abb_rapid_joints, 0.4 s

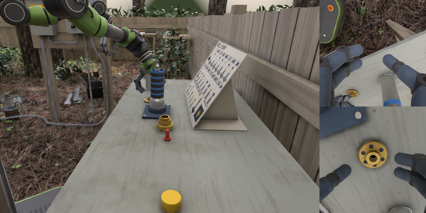R joints -21 18 54 -43 -66 -90, 561 -107 48, 0 0 -100, -61 79 0, 59, tips 0 -39 137, 12 37 138, -12 37 138. L joints -4 -1 103 -16 -65 -154, 521 221 192, 0 0 -100, 94 34 0, 29, tips 0 24 145, 12 -23 147, -12 -23 146. Torso joints 816. Base. Camera 34 -935 365, 54 76 -37, 82 -57 1
T_ROB_R: MoveAbsJ [-21.3,18.4,53.6,-42.6,-65.7,-90.4], vmax, fine, tool0;
T_ROB_R: g_MoveTo 59.3;
T_ROB_R: Set_thumb [0.0,-39.0,136.6];
T_ROB_R: Set_index [11.5,37.5,137.5];
T_ROB_R: Set_middle [-11.5,37.3,138.0];
T_ROB_L: MoveAbsJ [-3.6,-1.1,103.2,-16.5,-65.3,-154.2], vmax, fine, tool0;
T_ROB_L: g_MoveTo 29.0;
T_ROB_L: Set_thumb [0.0,23.5,145.0];
T_ROB_L: Set_index [11.5,-22.5,146.7];
T_ROB_L: Set_middle [-11.5,-22.6,146.4];
Set_torso [815.9];
Set_base [0.0,0.0,0.0];

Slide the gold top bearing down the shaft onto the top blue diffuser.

T_ROB_R: MoveAbsJ [-21.2,20.4,46.9,-44.2,-62.3,-86.9], vmax, fine, tool0;
T_ROB_R: g_MoveTo 43.5;
T_ROB_R: Set_thumb [0.0,-29.8,129.2];
T_ROB_R: Set_index [11.5,29.1,130.9];
T_ROB_R: Set_middle [-11.5,29.4,130.4];
T_ROB_L: g_MoveTo 29.2;
T_ROB_L: Set_thumb [0.0,24.5,145.0];
T_ROB_L: Set_index [11.5,-23.0,146.8];
T_ROB_L: Set_middle [-11.5,-23.2,146.4];
Set_base [-0.1,0.2,0.0];
